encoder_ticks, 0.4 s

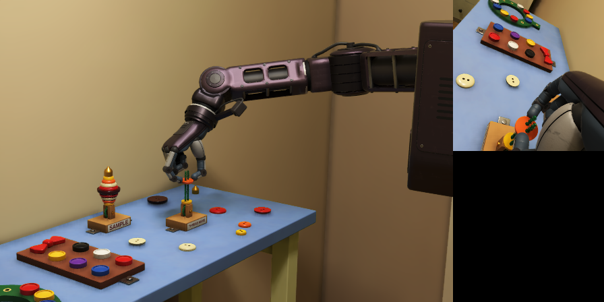R joints 83 29 -93 61 121 -60 -45, 577 -67 82, -17 7 -98, 36 93 0, 11, tips 15 22 90, 15 55 92, 5 38 53, -8 34 48, -18 34 43. Torso joints 529. Camera -171 938 424, 54 -82 -22, -83 -55 2
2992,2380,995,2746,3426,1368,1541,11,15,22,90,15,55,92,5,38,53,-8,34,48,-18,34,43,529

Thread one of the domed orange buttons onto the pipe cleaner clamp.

2962,2365,974,2715,3442,1397,1500,0,15,27,88,15,49,89,5,38,53,-8,34,48,-18,34,43,529
